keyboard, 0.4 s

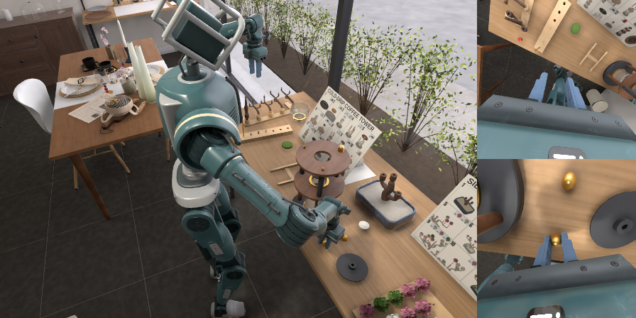R 251 1024 674, 0 100 1, 70 0 -72, 20. L 32 623 1282, 0 100 1, 57 1 -82, 36. Base. Camera 1053, -4 66 75, 100 7 0

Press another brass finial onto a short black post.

R> a1 r84 x10
